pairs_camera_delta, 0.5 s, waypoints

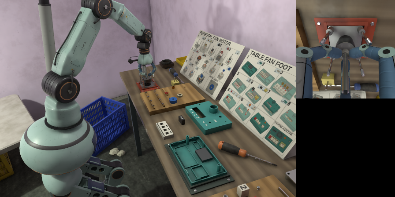R -9 -133 1365, 7 87 50, 23 -50 84, 16, tips 0 -16 132, 14 8 132, -14 8 132. Base. Camera 633, -9 -86 -50

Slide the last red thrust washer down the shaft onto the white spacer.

position x=-5 y=-66 z=-41 rotation rx=-0.5 ry=-0.8 rz=-0.6 grip=+12 thumb thumb_x=+0 thumb_y=-6 thumb_z=+1 index index_x=+5 index_y=+3 index_z=+1 middle middle_x=-6 middle_y=+3 middle_z=+1
